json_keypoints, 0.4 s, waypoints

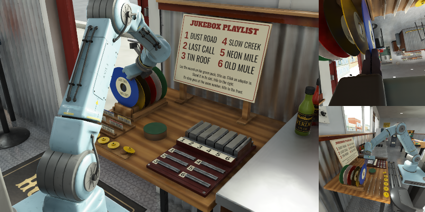R 578 313 193, 0 70 -71, -100 0 0, 1. Base. Camera -249 -560 647, 67 60 -44, 65 -76 -3
{"arm": {"points": [577.1, 229.4, 279.1, 588.1, 313.3, 193.4, 567.2, 313.4, 193.3]}, "base": [0.0, 0.0, 0.000]}

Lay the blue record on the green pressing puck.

{"arm": {"points": [571.5, 196.6, 314.7, 568.5, 272.4, 221.2, 548.8, 267.7, 220.2]}, "base": [0.0, -0.1, 0.000]}
